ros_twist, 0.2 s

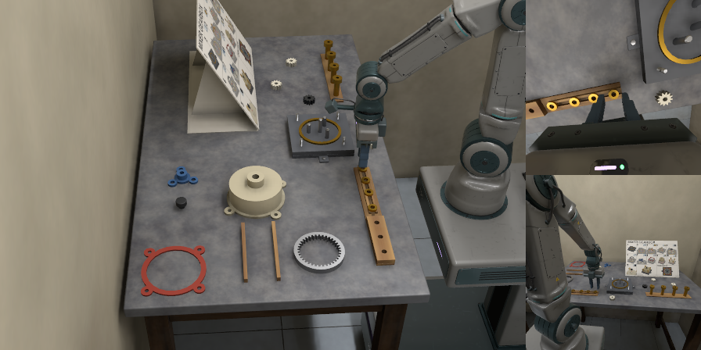R 343 -47 53, 0 0 -100, -12 -99 0, 31. Base. Camera 657 1277 1161, -4 -75 -66, -100 5 0

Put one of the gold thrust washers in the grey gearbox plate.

twist: {linear: {x: 0.001, y: 0.000, z: -0.002}, angular: {x: -0.02, y: 0.02, z: 0.02}}
gripper: {position: 0.031}
cmd_vel: {linear: {x: 0.000, y: 0.000}, angular: {z: 0.00}}
